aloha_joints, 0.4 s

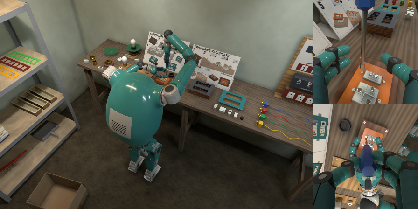R joints 112 29 -62 74 95 -104 -134, 500 30 1062, 0 1 -100, -91 -41 0, 15, tips 0 -16 146, 12 17 146, -12 15 146. L joints 34 34 -17 113 76 -51 56, 492 33 914, 37 -87 -33, -92 -39 -1, 50, tips 0 34 145, 12 -33 147, -12 -33 147. Torso joints 450. Base. Camera -874 -666 2171, 59 34 -73, 50 -87 0
[0.590, 0.601, -0.301, 1.968, 1.319, -0.892, 0.980, 0.39, 0.000, 0.034, 0.145, 0.012, -0.033, 0.147, -0.012, -0.033, 0.147, 1.958, 0.508, -1.082, 1.289, 1.660, -1.811, -2.341, 0.12, 0.000, -0.016, 0.146, 0.012, 0.017, 0.146, -0.012, 0.015, 0.146, 0.450, 0.000, 0.000, 0.000]

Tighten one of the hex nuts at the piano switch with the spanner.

[0.590, 0.599, -0.303, 1.969, 1.315, -0.891, 0.982, 0.40, 0.000, 0.034, 0.145, 0.012, -0.033, 0.146, -0.012, -0.034, 0.147, 1.947, 0.504, -1.065, 1.296, 1.647, -1.822, -2.821, 0.00, 0.000, -0.003, 0.141, 0.012, 0.005, 0.142, -0.012, 0.010, 0.145, 0.451, 0.000, 0.000, 0.000]
